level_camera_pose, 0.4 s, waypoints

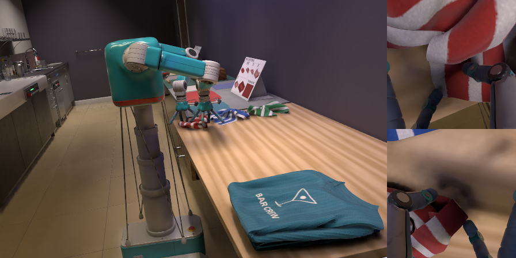R 16 525 1844, -1 100 1, -38 0 -92, 50, tips 0 -32 123, 96 0 109, 0 31 123, -93 0 111. L -110 543 1975, 2 100 -5, 45 -5 -89, 39, tips 0 27 123, 96 0 108, 0 -26 123, -95 0 110. Base. Camera 1357, -3 29 96, 99 11 0
R504631711499600501462500408050t500500500i500500500m500500500r500500500 L472636744502600495545495411039t500500500i500500500m500500500r500500500 B500500500

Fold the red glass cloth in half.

Rr498500497 L474637742502600494545494411044t500500501m500496502r499500498
